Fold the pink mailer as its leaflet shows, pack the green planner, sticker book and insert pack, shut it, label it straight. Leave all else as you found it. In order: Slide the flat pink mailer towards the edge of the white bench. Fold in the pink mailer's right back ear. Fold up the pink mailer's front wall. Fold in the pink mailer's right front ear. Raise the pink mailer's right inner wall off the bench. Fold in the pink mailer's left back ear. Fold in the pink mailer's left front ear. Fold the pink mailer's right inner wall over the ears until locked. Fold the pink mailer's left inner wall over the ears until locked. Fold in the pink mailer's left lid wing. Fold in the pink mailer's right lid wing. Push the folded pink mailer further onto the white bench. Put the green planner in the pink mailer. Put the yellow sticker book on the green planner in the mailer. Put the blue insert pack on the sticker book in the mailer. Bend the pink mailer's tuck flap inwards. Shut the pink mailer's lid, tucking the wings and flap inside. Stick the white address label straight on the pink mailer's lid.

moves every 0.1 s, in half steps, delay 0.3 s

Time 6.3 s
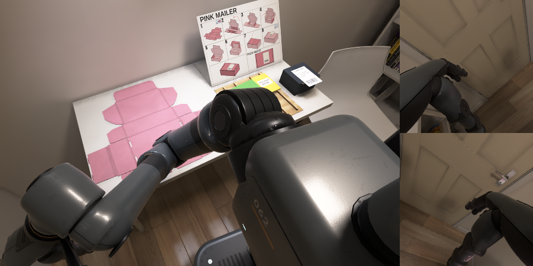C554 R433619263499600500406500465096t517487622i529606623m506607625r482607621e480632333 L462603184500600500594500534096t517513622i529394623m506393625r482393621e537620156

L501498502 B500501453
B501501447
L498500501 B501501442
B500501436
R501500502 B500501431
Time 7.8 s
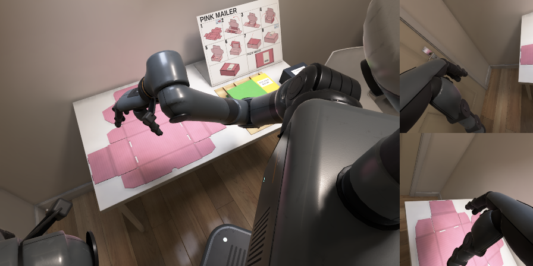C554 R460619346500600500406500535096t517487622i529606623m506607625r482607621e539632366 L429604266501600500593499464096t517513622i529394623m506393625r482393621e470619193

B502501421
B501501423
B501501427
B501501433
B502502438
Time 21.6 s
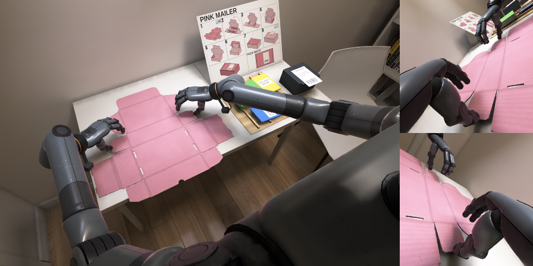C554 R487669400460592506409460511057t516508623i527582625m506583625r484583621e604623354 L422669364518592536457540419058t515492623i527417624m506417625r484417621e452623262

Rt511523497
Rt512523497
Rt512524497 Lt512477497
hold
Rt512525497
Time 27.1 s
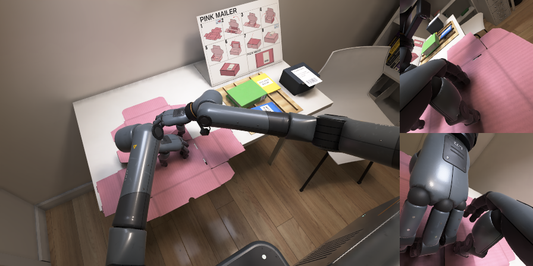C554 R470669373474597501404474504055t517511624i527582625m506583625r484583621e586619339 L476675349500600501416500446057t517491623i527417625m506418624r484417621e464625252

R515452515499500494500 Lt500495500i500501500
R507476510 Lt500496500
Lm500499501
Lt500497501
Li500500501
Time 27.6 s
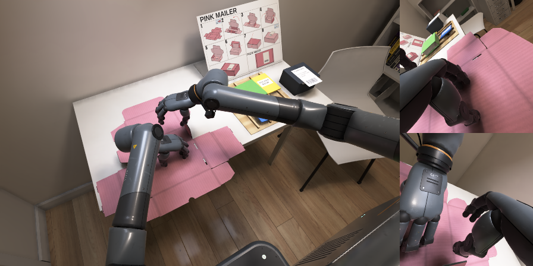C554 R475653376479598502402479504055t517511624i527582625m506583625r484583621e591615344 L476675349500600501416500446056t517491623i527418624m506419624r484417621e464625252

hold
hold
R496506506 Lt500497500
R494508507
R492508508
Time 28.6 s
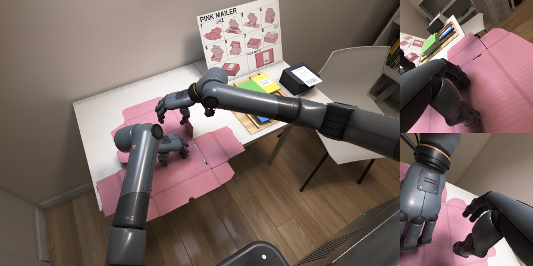C554 R475653377479598502402479504055t517511624i527582625m506583625r484583621e591614344 L476675349500600501416501446056t517491623i527418625m506419625r484417621e464625252

R546498471493524490500 Lm500499500
R558496464493530488500
R563494459492534486500 Lt499498501
R563496459492534486500
R563496459493534488500
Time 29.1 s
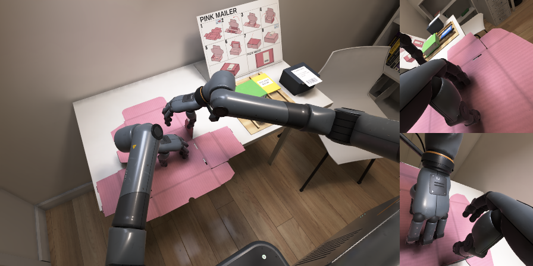C554 R483652371484599501403484518055t517511624i527582625m506583625r484583621e597618343 L476675349501600501416501446056t517491623i527418625m506418625r484417621e464625252

R563498455494534492500
R559502450502532499500
R554504444509530505500
R551504443511530510500e555534446
R551506443512530512500e554530439
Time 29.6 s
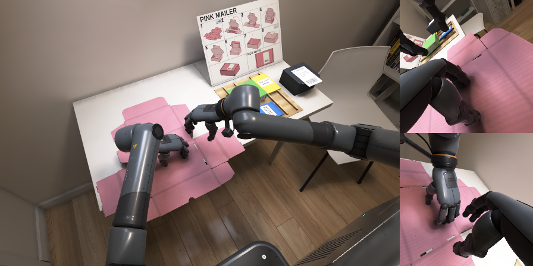C554 R501650358492600499413493548055t517511624i527582625m506583625r484583621e611626336 L476675349500600501416501446056t517491624i527419625m506418625r484417621e464624252

R552506440514530511500e550530430
R548508440514528511500e545526428
R534514437516522513500e539520435 Lt500497500
R517524434519512514500
R491538430523496512500
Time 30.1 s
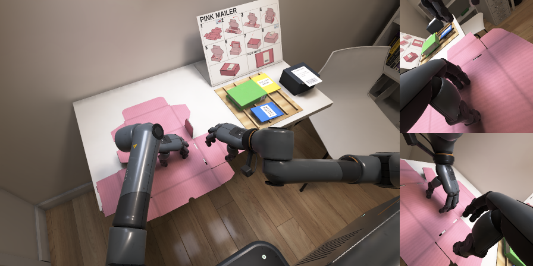C554 R516650341482597514431477569055t517511624i527582625m506583625r484583621e626635320 L476675349500600501416501446056t517491624i527419625m506418625r484417621e464624252

R471550428524484511500
R461554425526480510500e502506484
R461556425527478512500e493506490
R461554425527478512500e487506495
R464556426525478513500
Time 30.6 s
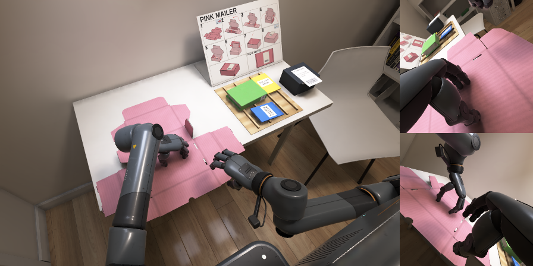C554 R516658322469589533436454562055t517511624i527582625m506583625r484583621e634639306 L476675349500600501416501446056t517491623i527419625m506418625r484417621e464624252

R465556435523480512500
R466562443519484509500
R472570466511490506500
R480576489503494503500
R483574505
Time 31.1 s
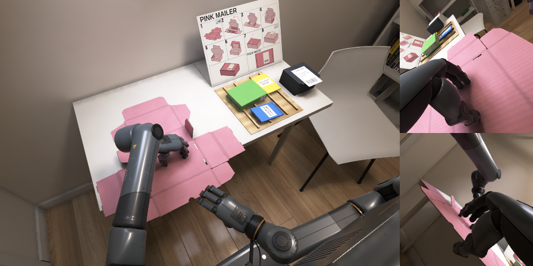C554 R507672302452574546434434536055t517511624i527582625m506583625r484583621e629641304 L476675349500600501416501446056t517491623i527419625m506418625r484417621e464624252

R482562514
R481540526
R480516535
R483490531497500497500
R488470523496500495500e506496513
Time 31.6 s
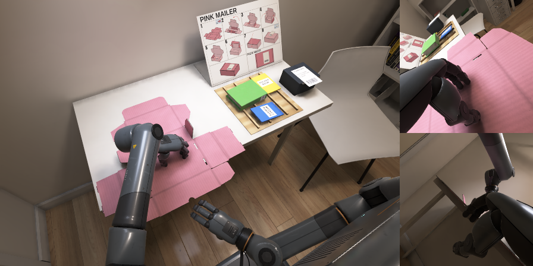C554 R502690300448571547434431531055t517511624i527582625m506583625r484583621e620643303 L476675349500600501416501446056t517491623i527419625m506418625r484417621e464624252

R489456524493502494500e509496511
R487450525489502494500r499508500
R485446531484504489500r499510500
R479444537480508485500r499513501
R474452546476510480500r499514501
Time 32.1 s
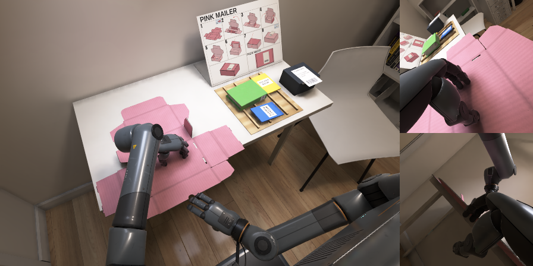C554 R499683305450574545433434533055t517511624i527582625m506583625r485575620e620643306 L476675349500600501416501446056t516491623i527418625m506418625r484417621e464625252

R471460550473510477500r499514501e466504497
R471472550470510476500r499510500e455504507
R471478548469508474500
R473482542469508474500
R474486540472510475500r500499500
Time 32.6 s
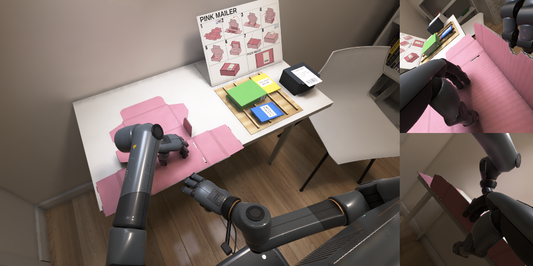C554 R494670313465588533428452550055t517511624i527582625m506583625r484587621e617644303 L476675349500600502416501446056t514491623i527418625m506418625r484417621e464624252

R472494541475510478500r500499501e439488525
R472500541477508482500r500499501e444480542
R474510540484506487500r500499501e459476546
R477520538491506493500e473478544
R482528530r500501500e485486526
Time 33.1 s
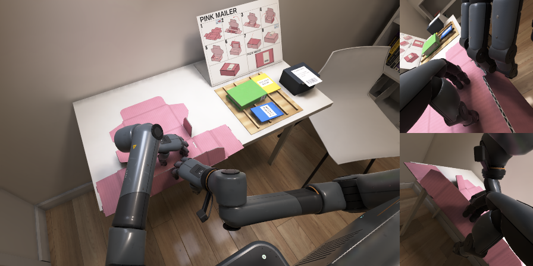C554 R488666323487598512426482565055t517511624i527582625m506583625r484586621e601643307 L476675349500600502416501446056t515491623i527418625m506418625r484417621e464625252

R489534520499504498500e492496508
R493542514499504498500
R495550513497504497500r500506501
R495554513m500503501
R497556512491502495500r499507501
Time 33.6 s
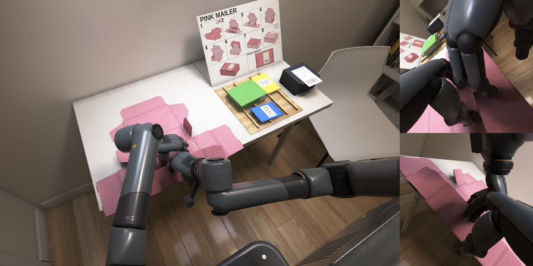C554 R484669329491599509429488569055t517511624i527582625m506581624r484580620e594638315 L476675349500600502416501446056t514491623i527418625m506418625r484417621e464624252

Ri500502500m500505502r499509502
R500554511m500506502
Ri500503501r499510502
Rm500507503r499511502
Ri500504501m500508503
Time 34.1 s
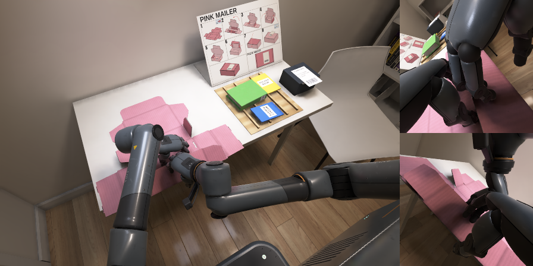C554 R483670329489599512430484570053t517511624i527581624m506580623r484579620e594639314 L476675349500600502416501446057t513491623i527418625m506418625r484417621e464625252

R498554512m500508503r499512502
Rm500509503r499513502
Ri500504500
Rm500509503r499514502
Ri500504500m500510503
R497552514t500503500i500499500m500502502r500504502
R498542512t500505500i500495500m500497501r500497501
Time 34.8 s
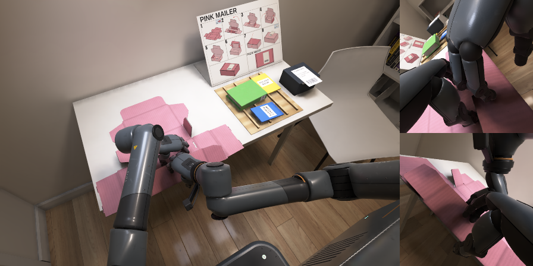C554 R483670329489599512431484570054t517511624i527582625m506581624r484581620e594639314 L476675349500600502416501446057t513491623i527418625m506418625r484417621e464625252

R501528508488494492500t500505500m500496501r500496501
R507508501488492492500t500505500i500495500m500496501r500496501
R513486494489492496500t500504500i500495500m500497501r500497501
R521474482494496501500t500504500m500497501
R531474471499502503500t500502500i500499500m500499500r500499500
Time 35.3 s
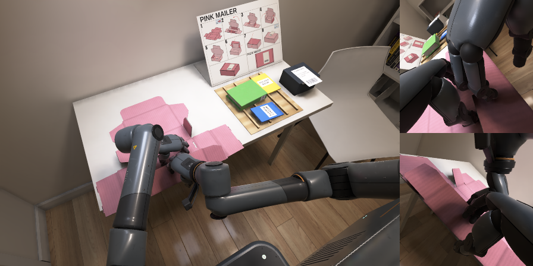C554 R483670329491599512430485569046t517515624i526578625m506577624r485577620e594639314 L476675349500600502416501446057t513491623i527418625m506418625r484417621e464625252

R548486464504506505500t500509498i500495499m500497499e546510486
R562500467510508509500t501516497i499491499m500495499e568512486
R574508481511508510500
R585514496512506512500t500495502i500503501m500502501
R589516520514506511500t499489502
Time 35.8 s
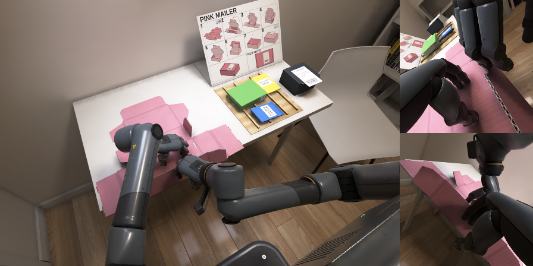C554 R491665322489599510429485569036t517520623i526573624m506573624r485573621e601641313 L476675349500600501416501446057t514491623i527417625m506418625r484417621e464624252

R589518540516508511500e611476504
R590520550516508511500m500501500e609464509
R582524554514506511500e600460504
R558534553514504511500e572466501
R532542549513502510500e541478504
